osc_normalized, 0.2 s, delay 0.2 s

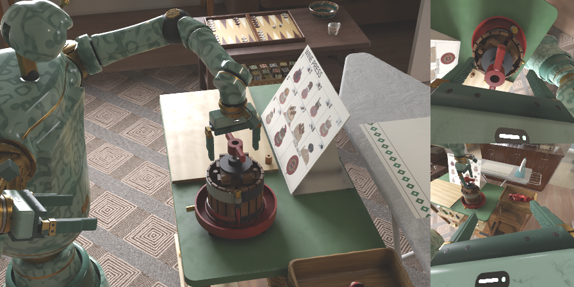R 298 -379 451, 77 50 -38, 61 -75 26, 110. L 541 89 246, 1 0 -100, -91 -42 0, 110. Base. Camera 636 -1128 1172, -9 80 -60, 100 10 -3

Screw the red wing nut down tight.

[0.000, 0.000, 0.000, 0.000, 0.000, 0.000, -1.00, -0.139, -0.103, -0.002, 0.002, 0.000, 0.061, -1.00, 0.000, 0.000, 0.000]
